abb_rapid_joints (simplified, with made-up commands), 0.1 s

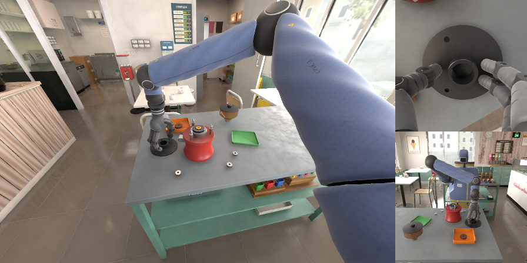R joints 118 8 -114 98 -67 25 39, 728 103 870, 0 0 -100, -76 65 0, 66, tips 0 -45 176, 15 43 178, -15 43 178. Torso joints 501. Camera 144 -13 1335, 82 -10 -57, -12 -99 0
MoveAbsJ [118.5,8.2,-114.2,98.0,-66.7,25.0,39.5], v10, fine, tool0;
g_MoveTo 65.7;
Set_thumb [0.0,-45.0,176.4];
Set_index [15.2,43.2,177.9];
Set_middle [-15.2,43.2,178.0];
Set_torso [501.2];

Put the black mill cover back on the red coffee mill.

MoveAbsJ [118.5,8.3,-114.2,98.1,-66.7,25.0,39.5], v10, fine, tool0;
g_MoveTo 43.7;
Set_thumb [0.0,-33.1,176.4];
Set_index [15.2,31.2,177.8];
Set_middle [-15.2,31.2,178.0];
